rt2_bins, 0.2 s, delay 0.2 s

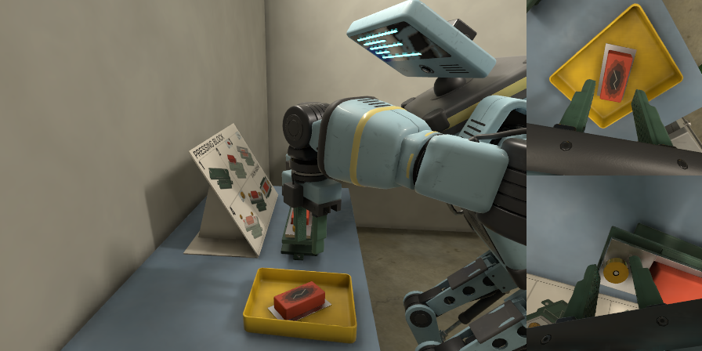R 489 61 888, 0 0 -100, -60 80 0, 34. L 440 378 936, 1 0 -100, -67 75 0, 42. Base. Camera 387 916 1229, 23 -93 -30, -97 -23 -3

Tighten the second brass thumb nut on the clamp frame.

0 128 128 128 128 128 50 214 128 128 128 128 128 128 157 128 128 128
